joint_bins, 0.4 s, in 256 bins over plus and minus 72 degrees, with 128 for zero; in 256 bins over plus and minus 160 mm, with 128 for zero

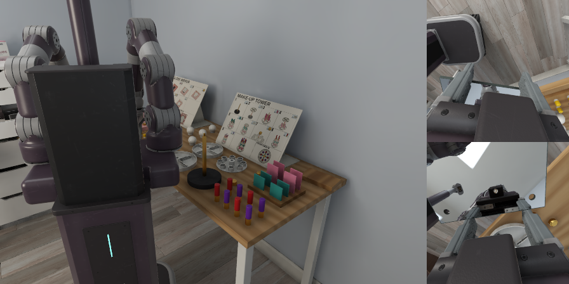R joints -19 6 30 121 10 22 -65, 329 -83 121, 2 8 -100, 96 -27 0, 80. L joints -6 5 43 98 8 36 74, 393 136 124, -2 -8 -100, 96 -27 0, 80. Torso joints 627. Base. Camera -840 -123 600, 89 -24 -40, -26 -97 1

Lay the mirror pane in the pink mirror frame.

128 128 128 128 128 128 128 217 128 128 128 128 128 128 128 217 128 135 129 128
